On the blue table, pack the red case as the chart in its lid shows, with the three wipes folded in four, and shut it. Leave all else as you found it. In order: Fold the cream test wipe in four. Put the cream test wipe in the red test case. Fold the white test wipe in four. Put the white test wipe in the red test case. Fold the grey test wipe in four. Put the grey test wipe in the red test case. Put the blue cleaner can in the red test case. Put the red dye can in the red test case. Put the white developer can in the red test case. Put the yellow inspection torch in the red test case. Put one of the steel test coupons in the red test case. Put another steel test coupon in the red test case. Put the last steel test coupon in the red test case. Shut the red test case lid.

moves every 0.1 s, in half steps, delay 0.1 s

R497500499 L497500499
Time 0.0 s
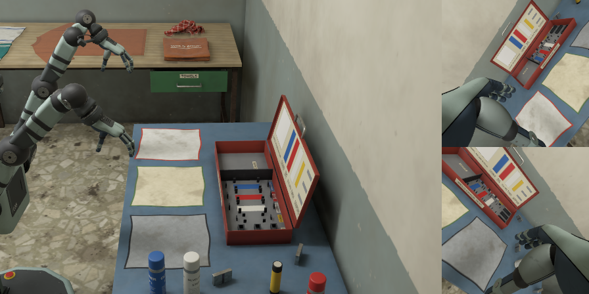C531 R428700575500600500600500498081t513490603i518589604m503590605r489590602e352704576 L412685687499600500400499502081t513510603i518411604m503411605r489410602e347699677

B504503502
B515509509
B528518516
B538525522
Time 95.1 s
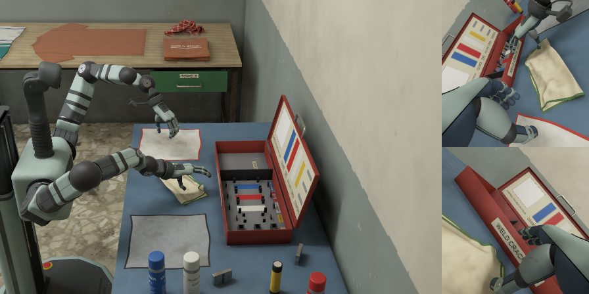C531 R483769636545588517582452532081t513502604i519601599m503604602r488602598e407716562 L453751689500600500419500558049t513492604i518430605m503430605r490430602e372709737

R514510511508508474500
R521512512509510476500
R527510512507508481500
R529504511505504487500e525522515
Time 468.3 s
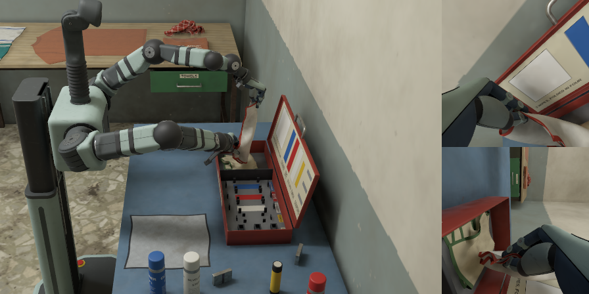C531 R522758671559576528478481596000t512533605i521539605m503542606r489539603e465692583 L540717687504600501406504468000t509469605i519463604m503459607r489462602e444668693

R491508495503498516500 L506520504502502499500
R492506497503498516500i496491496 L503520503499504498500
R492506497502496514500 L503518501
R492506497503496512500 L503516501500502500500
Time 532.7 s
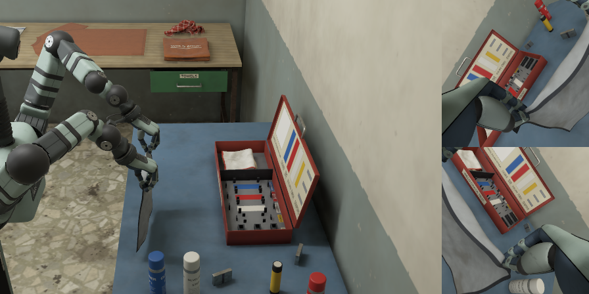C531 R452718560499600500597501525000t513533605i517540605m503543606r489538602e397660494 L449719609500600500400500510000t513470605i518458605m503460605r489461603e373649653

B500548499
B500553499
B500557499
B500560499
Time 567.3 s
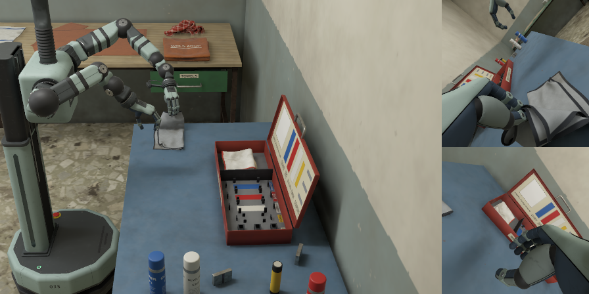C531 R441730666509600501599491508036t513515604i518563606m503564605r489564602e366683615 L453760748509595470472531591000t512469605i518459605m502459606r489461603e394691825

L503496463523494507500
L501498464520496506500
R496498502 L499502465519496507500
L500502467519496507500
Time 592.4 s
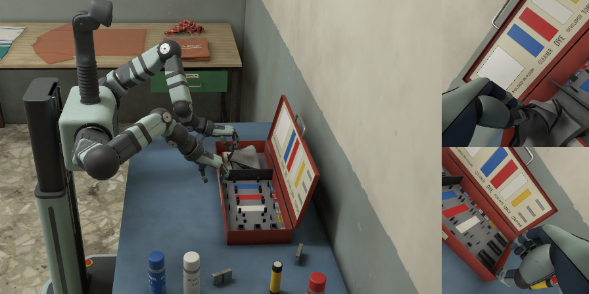C531 R501730583509600501599491510036t513515604i518563606m503564605r489564602e428683532 L521756674550587503414550493000t513468605i518459605m502461605r489462602e456673706

L501504493
L501504493501498502500
L501506493501498502500
L501506493501498502500
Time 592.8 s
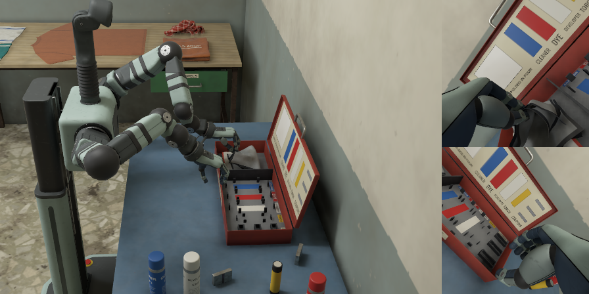C531 R501730583509600501599491510036t513515604i518563606m503564605r489564602e428683532 L522757673549587504413549492000t513468605i518459605m502461605r489462602e457674704

L502508495499498503500
L502508495499498503500
L501508497501498502500
L500508500501498502500
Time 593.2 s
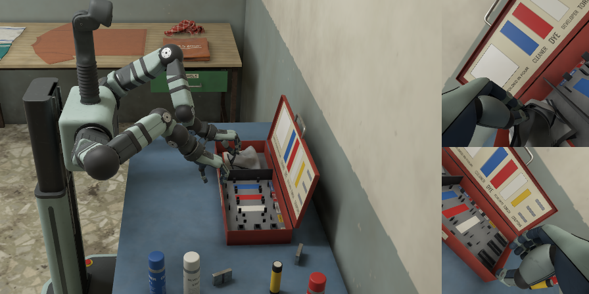C531 R501730583509600501599491510036t513515604i518563606m503564605r489564602e428683532 L522759671547588505412547491000t513468605i518459605m502461605r489462602e458676702

L500508500500498504500
L500510500500498504500
L501510502499498503500
L500508504499496503500
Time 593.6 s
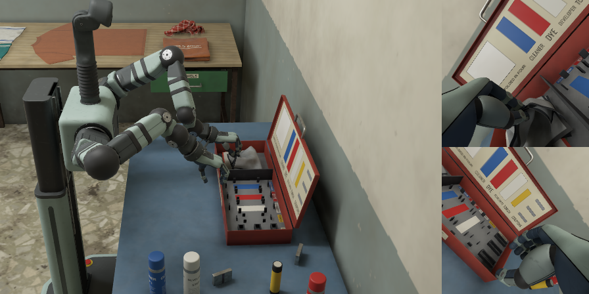C531 R501730583509600501599491510036t513515604i518563606m503564605r489564602e428683532 L523762671544590506411545490000t513468605i518459605m502461605r489462602e459677701

L500508504500496504500
L500508504500498504500
L498508505500498504500
L497510508500498504500
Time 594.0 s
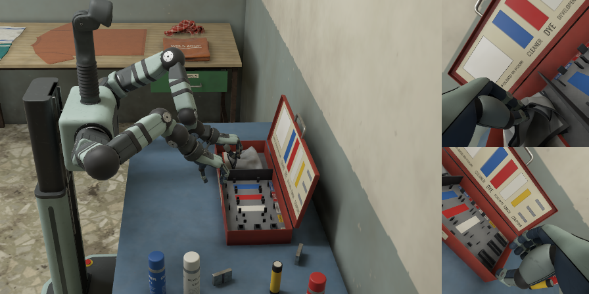C531 R501730583509600501599491510036t513515604i518563606m503564605r489564602e428683532 L523764671541591506410542488000t513468605i518459605m502461605r489462602e460679701

L499508507499498503500
L499506507499498503500
L497506508
L496506511499500503500
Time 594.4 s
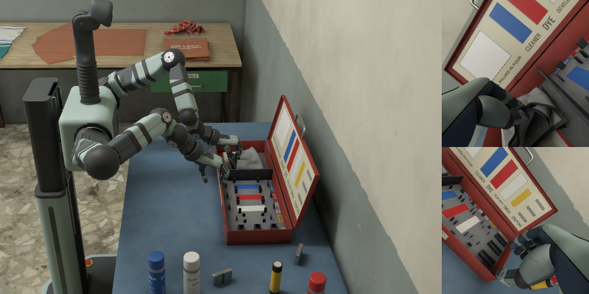C531 R501730583509600501599491510036t513515604i518563606m503564605r489564602e428683532 L523766673539592507409539486000t513468605i518459605m502461605r489462602e460679701

L496506511
L497504512499498503500
L497504512
L498504510
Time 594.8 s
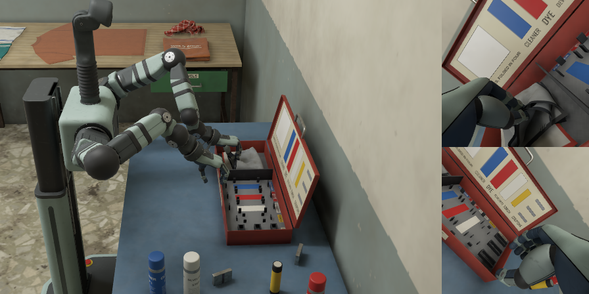C531 R501730583509600501599491510036t513515604i518563606m503564605r489564602e428683532 L523768675537593507408537485000t513468605i518459605m502461605r489462602e461680703

L496504511499500503500
L496504511499498503500
L497504512
L497504512
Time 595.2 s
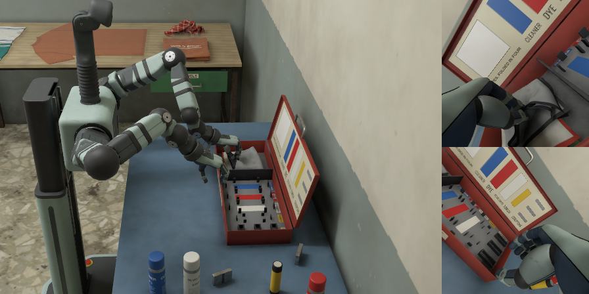C531 R501730583509600501599491510036t513515604i518563606m503564605r489564602e428683532 L523769677535593507408536484000t513468605i518459605m502461605r489462602e461680705

L496502511499498503500
L496502511
L497502512
L497502512
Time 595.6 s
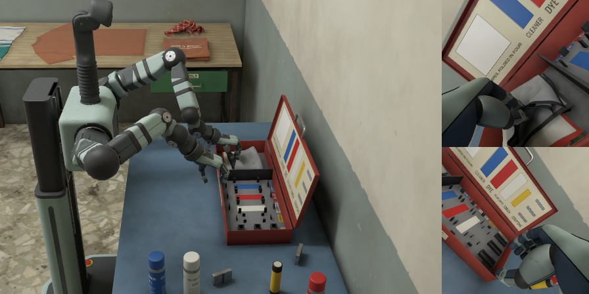C531 R501730583509600501599491510036t513515604i518563606m503564605r489564602e428683532 L522770679534594507408535483000t513468605i518459605m502461605r489462602e461680706

L495502509
L497500503500498500500
hold
L498498501
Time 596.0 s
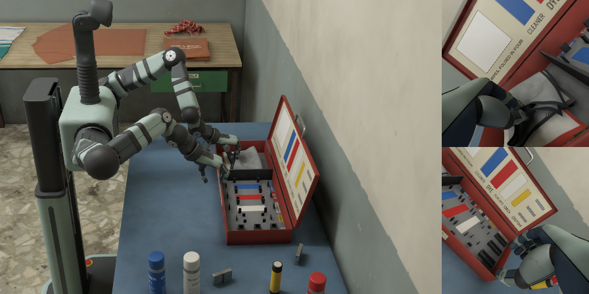C531 R501730583509600501599491510036t513515604i518563606m503564605r489564602e428683532 L522770681534594507408535483000t513468605i518459605m502461605r489462602e461680707

hold
hold
Lt502480492i499509496m501502498r500497500
Lt500495497i500495501m501493500r500491501
Lt499507499i500487500m500484501r500484500
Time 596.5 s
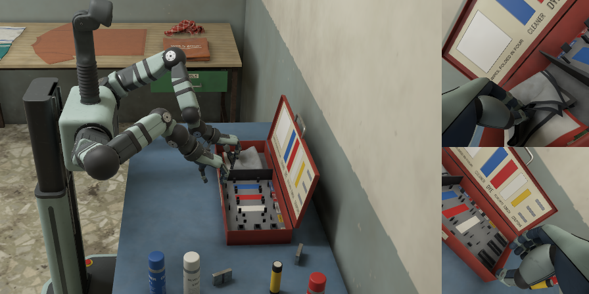C531 R501730583509600501599491510036t513515604i518563606m503564605r489564602e428683532 L522770680534594507408535482000t513468605i518459605m502461605r489461602e461680707

Lt499511500i499485500m501487500r500485500
Lt500514500i499485499m501487499r500489500
Lt500507500i500493500m501494499r500494500
Lm500497500
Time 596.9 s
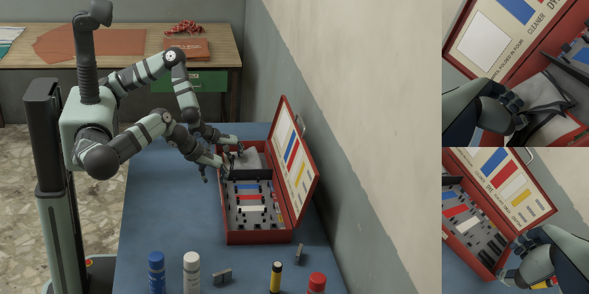C531 R501730583509600501599491510036t513515604i518563606m503564605r489564602e428683532 L522770680534594507408535482018t512476605i517445605m503446605r489445603e461680707

Li500501500
hold
Li500501500
L495498503
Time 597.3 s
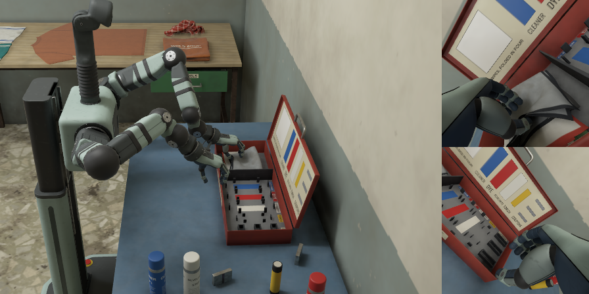C531 R501730583509600501599491510036t513515604i518563606m503564605r489564602e428683532 L522770680534594507408535482023t513479604i517443605m503443605r489443603e461680707

L492498502
L489496501
L487494501
L487492501
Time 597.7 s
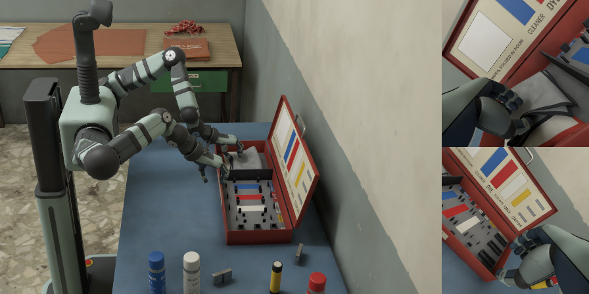C531 R501730583509600501599491510036t513515604i518563606m503564605r489564602e428683532 L521770680534594507408535482023t513479604i518443605m503443605r489443603e460680707

L485492500
L482488499
L482484499e494492507
L482480499
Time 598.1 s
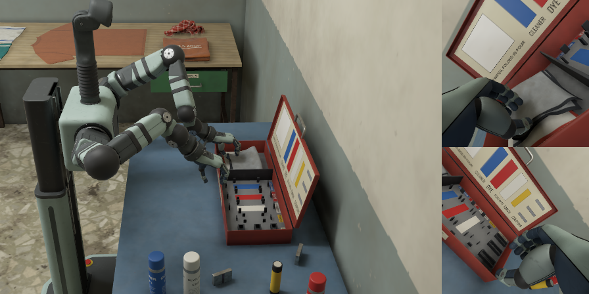C531 R501730583509600501599491510036t513515604i518563606m503564605r489564602e428683532 L518768680534594507408535482023t513479604i518443605m503443605r489443603e459678707

L481476502
L478470499
L475464498
L476460500
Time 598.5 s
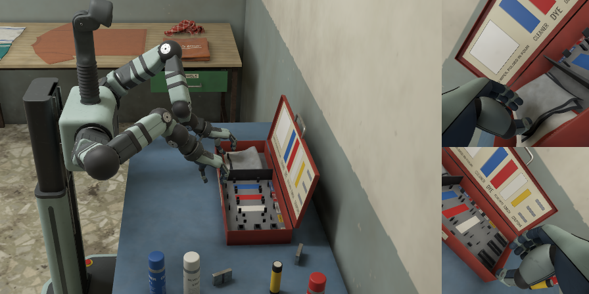C531 R501730583509600501599491510036t513515604i518563606m503564605r489564602e428683532 L514762680534594507408535482023t513479604i518443605m503443605r489443603e457674708

L476454500
L476452500
L478454501
L487468500
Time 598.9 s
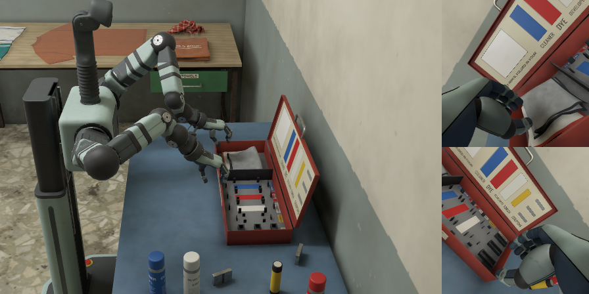C531 R501730583509600501599491510036t513515604i518563606m503564605r489564602e428683532 L509752679534594507408535482023t513479604i518443605m503443605r489443603e451667709

hold
hold
L499500503
hold
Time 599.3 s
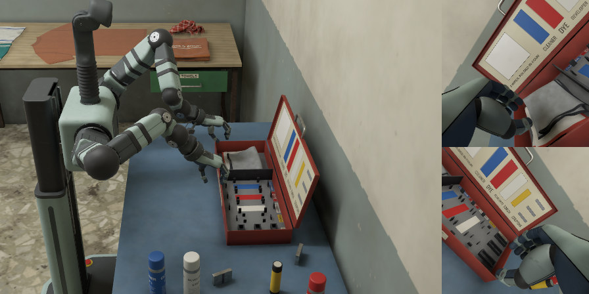C531 R501730583509600501599491510036t513515604i518563606m503564605r489564602e428683532 L508749679534594507408535482023t513479604i518443605m503443605r489443603e449664709

hold
B499499500
B494494500
B486487500
B477479500
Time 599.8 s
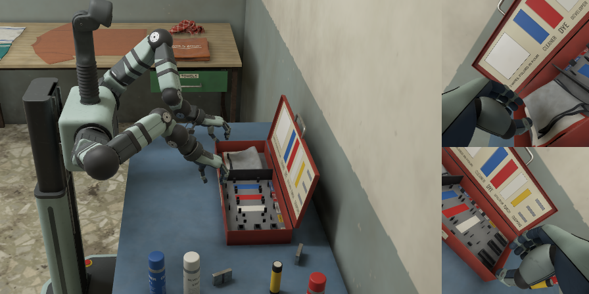C531 R501730583509600501599491510036t513515604i518563606m503564605r489564602e427683531 L508750679534594507408534482023t513479604i518443605m503443605r489443603e448664708

B469472500
B464467500
B459462501
B455459501
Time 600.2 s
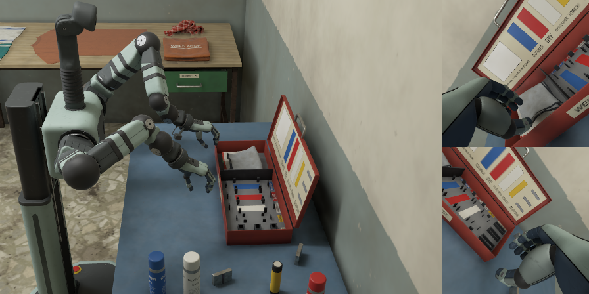C531 R488729570509600501599491510036t513515604i518563606m503564605r489564602e415683518 L495749666534594507408535482023t513479604i518443605m503443605r489443603e436664696

B453457501
B452456500
B453457500
B456460500
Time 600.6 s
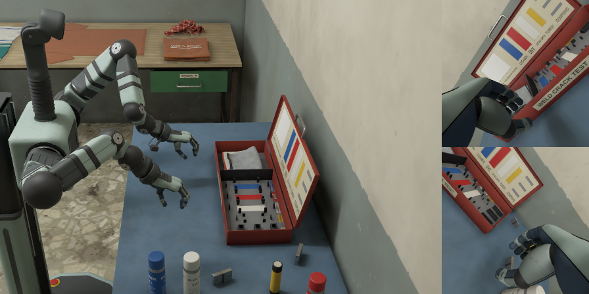C531 R470730550509600501599491510036t513515604i518563606m503564605r489564602e397683498 L476749646534594507408535482023t513479604i518443605m503443605r489443603e417664675

B461464500
L501502506 B465469500
B472474501
B480481501
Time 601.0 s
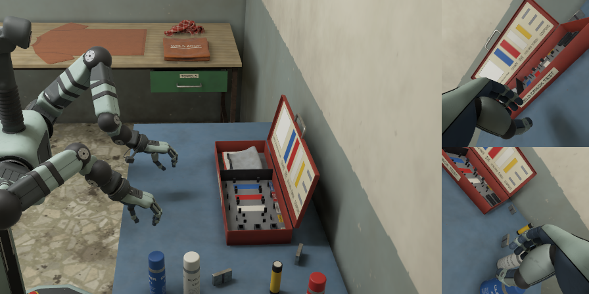C531 R453730531509600502599491510036t513515604i518563606m503564605r489564602e381683480 L460749627534594507408535482023t513479604i518443605m503443605r489443603e400664658

B487488500
hold
hold
hold
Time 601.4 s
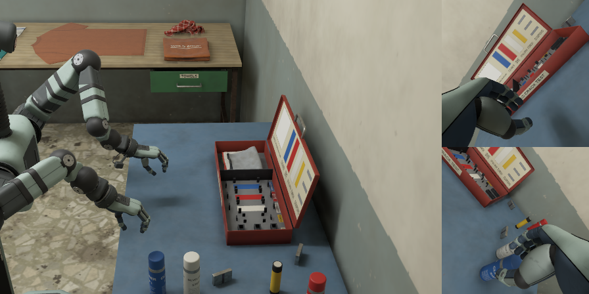C531 R447730525509600502599491510036t513515604i518563606m503564605r489564602e375683474 L454749621534594507408535482023t513479604i518443605m503443605r489443603e395664652

hold
hold
hold
hold
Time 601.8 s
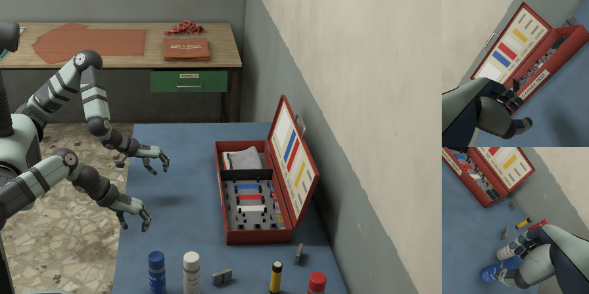C531 R448730526509600501599491510036t513515604i518563606m503564605r489564602e375683474 L454749622534594507408534482023t513479604i518443605m503443605r489443603e395664651

hold
R498498501 L498498505
R495498489506502499500t500497500i500504500m500503500r500504500 L493492510500502500500
R489498476514506496500t500493500i500507500m500507500r500507500 L487488515499504503500
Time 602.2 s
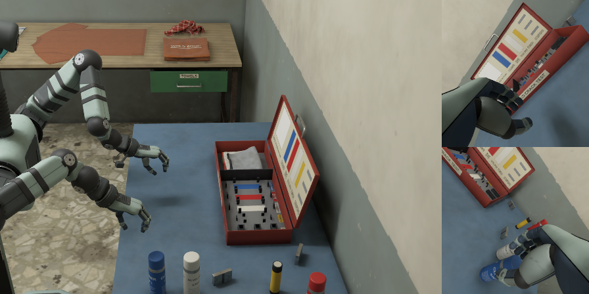C531 R448730525509600501599491510036t513515604i518563606m503564605r489564602e375683474 L454749622534594507408534482023t513479604i518443605m503443605r489443603e394664652

R488500468518508496500t500490500i500510500m500510500r500510500 L485486520499504503500
R489500466520508495500t500488500i500511500m500511500r500511500 L484484523499504503500
R490500465520508495500t500488500i500511500m500511500r500511500 L486482526500504504500
R490500465520508495500t500492500r500508500 L485482529500504504500
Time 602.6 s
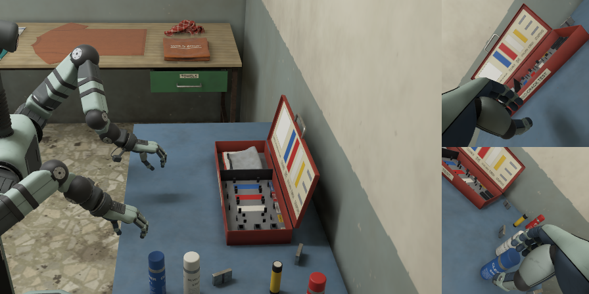C531 R446730519512598514599487503055t513506605i518573606m503573606r489573602e369695467 L452746626532594506407533485023t513479604i518443605m503443605r489443603e391662659

R489500463522508496500 L483482530500504504500
R490500460524510495500 L481482531498506505500
R490502460526510495500 L482482533498506505500
R491502462526510495500e464560494 L481482535500506504500
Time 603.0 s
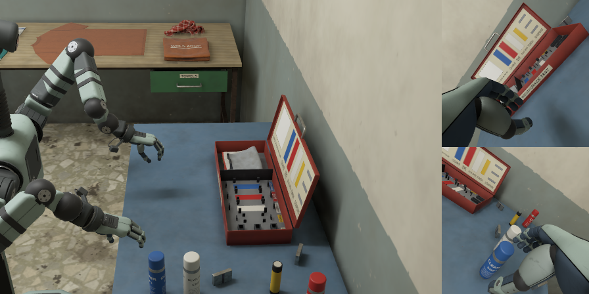C531 R445730511517594530599484494070t513498604i518580606m503580606r489581602e362711463 L448743632529596504405529488023t513479604i518443605m503443605r489443603e384661670

R494502463526512495500e457546498 L479480536500506504500
R494504463528512494500e456544500 L479480536498506505500
R495502469528512494500e464546503 L480480538498506505500
R496506473528512494500 L480482538500506504500
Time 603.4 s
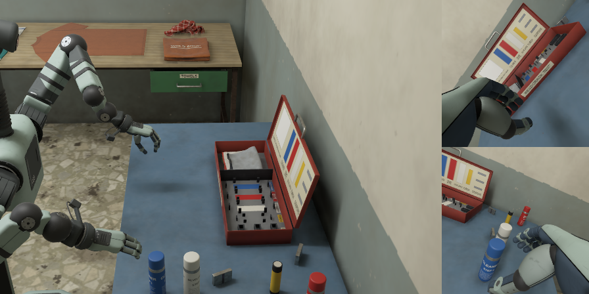C531 R444731503524585547597482483070t513498605i518581606m503580605r489581602e354723463 L444739639525597502404525492023t513479604i518443605m503443605r489443603e375662683

R498506477530512493500 L480484538500506504500
R496508482530512493500 L478484539499506507500
R496510486530512493500 L478482539499506507500
R499514489530512493500 L480484538500506504500e466536545
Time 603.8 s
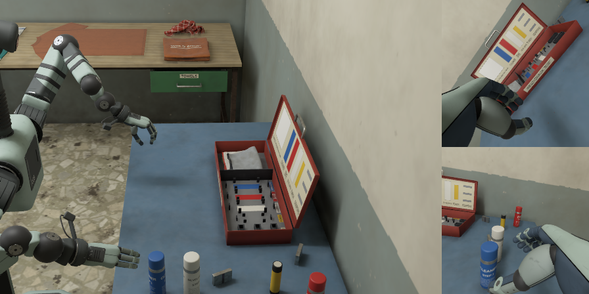C531 R444732498533571562594483470070t513498605i518581606m503580605r489581602e347734465 L440735647521598500402521497023t513479604i518443605m503443605r489443603e365667694

R502522490528510494500 L479486536500504504500e474546545
R505530491528510494500 L480488538501504506500e478548539
R506536493528510494500 L482488537501506506500e478546534
R508540494528510494500 L481486535501506506500e480544529
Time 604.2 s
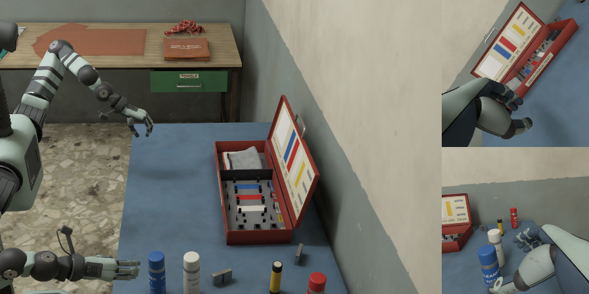C531 R445737496541554573590486459070t513498605i518581606m503580605r489581602e342744469 L436732655517599500401517501023t513479604i518443605m503443605r489443603e357676704

R509544496525510493500 L481488535500504504500e482540524
R509546496523510494500e477528522 L482490533500504504500e482532517
R512546497524510495500e475514514 L483490530502504504500
R510546498522508496500e482514513 L485490529502504504500
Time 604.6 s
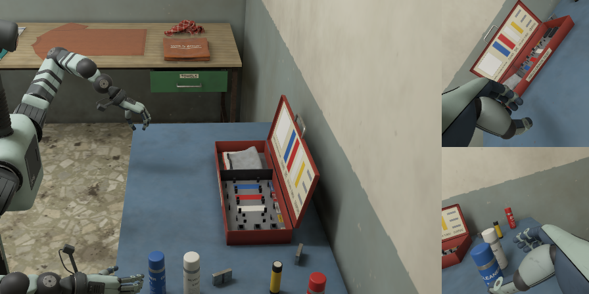C531 R448746495549536579586491450070t513498605i518581606m503580605r489581602e337753474 L432730662513599499401513505023t513479604i518443605m503443605r489443603e353685709

R510544498522508494500e488514512 L486490526500504504500
R511542499520508495500e491510509 L486492526500504504500
R511540499518508496500e496508506 L487494524
R509534500515506495500e498506505 L488494521502502504500
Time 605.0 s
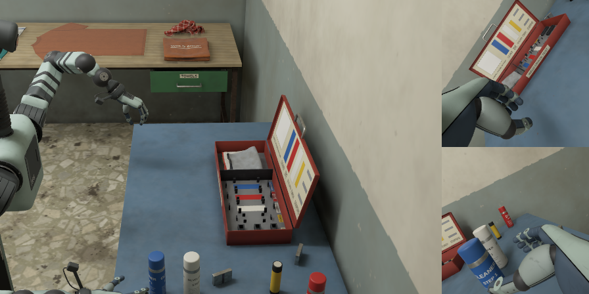C531 R451755495555521581583497444070t513498605i518581606m503580605r489581602e334756477 L429728668510599499401510508023t513479604i518443605m503443605r489443603e349690712

R504520500e501504502
Re500502500 L497498503
hold
hold
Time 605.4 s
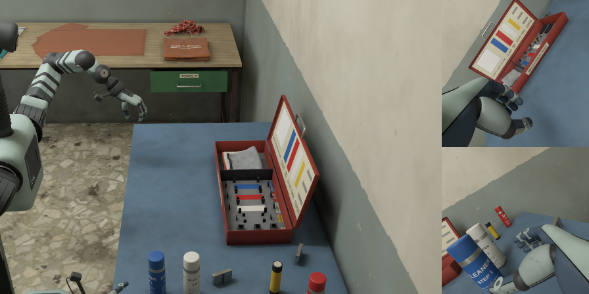C531 R452760495557514581582500442070t513498605i518581606m503580605r489581602e334756477 L427727671508600499401508509023t513479604i518443605m503443605r489443603e348691712

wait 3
L500500500
hold
hold
R498498501502500499500
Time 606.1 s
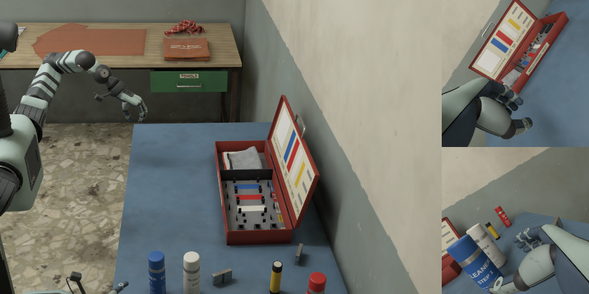C531 R452760495557515581582500442070t513498605i518581606m503580605r489581602e334756477 L428727671508600499401508509023t513479604i518443605m503443605r489443603e348691712

hold
R500500504
R503502512
R508502518
